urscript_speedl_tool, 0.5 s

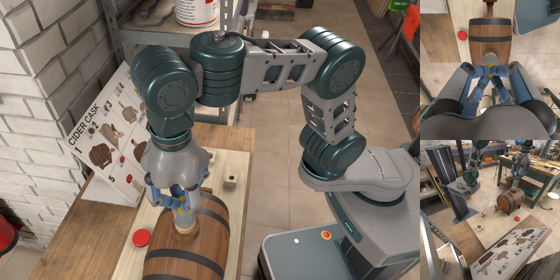R -60 472 314, 0 100 0, 57 0 -82, 6, tips 0 -11 157, 13 0 157, 0 14 157, -12 0 157. Base. Camera 812, -1 71 70, 100 1 0

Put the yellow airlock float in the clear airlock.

speedl(in_tool([0.000, 0.000, -0.005, 0.00, 0.00, 0.00]), a=5)
rq_move(224)
set_thumb([0.000, -0.041, 0.012])
set_index([0.051, 0.000, 0.019])
set_middle([0.000, 0.053, 0.020])
set_ring([-0.052, 0.000, 0.022])
set_base([0.000, 0.000, 0.000])
